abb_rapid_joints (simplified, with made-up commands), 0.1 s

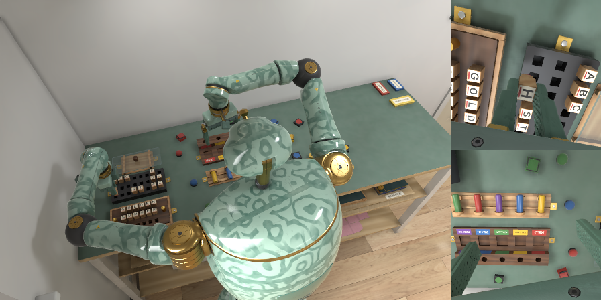R joints 132 19 -96 102 -93 107 -134, 410 -37 319, 0 0 -100, 0 100 0, 110. L joints 91 56 -87 79 117 -103 -49, 558 403 100, 1 1 -100, 97 -24 1, 18. Torso joints 281. Base. Camera -276 251 1140, 58 -25 -77, -46 -88 -6
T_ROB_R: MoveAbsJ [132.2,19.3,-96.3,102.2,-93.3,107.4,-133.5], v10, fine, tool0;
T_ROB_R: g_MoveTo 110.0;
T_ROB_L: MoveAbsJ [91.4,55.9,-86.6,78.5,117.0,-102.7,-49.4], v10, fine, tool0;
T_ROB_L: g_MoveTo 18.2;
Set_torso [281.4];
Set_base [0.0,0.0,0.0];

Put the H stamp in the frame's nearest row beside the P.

T_ROB_L: MoveAbsJ [90.5,64.8,-87.0,93.6,117.0,-102.3,-43.3], v800, fine, tool0;
T_ROB_L: g_MoveTo 12.1;
Set_base [-0.1,0.0,0.0];
